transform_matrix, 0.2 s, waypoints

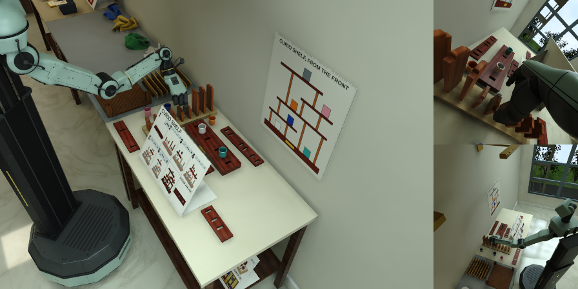R 480 498 914, 1 0 -100, 75 -66 0, 52, tips 19 7 148, 19 105 150, 8 53 90, -14 49 80. Base. Camera 1058 -843 2111, -18 67 -72, 95 30 4
matrix: 0.657 0.754 0.005 0.480 0.754 -0.657 -0.001 0.498 0.003 0.005 -1.000 0.914; gripper: 0.052; thumb: 0.019 0.007 0.148; index: 0.019 0.105 0.150; middle: 0.008 0.053 0.090; ring: -0.014 0.049 0.080
base: 0.000 0.000 0.000

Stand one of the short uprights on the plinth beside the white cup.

matrix: 0.662 0.750 0.001 0.475 0.750 -0.662 0.001 0.501 0.001 0.000 -1.000 0.908
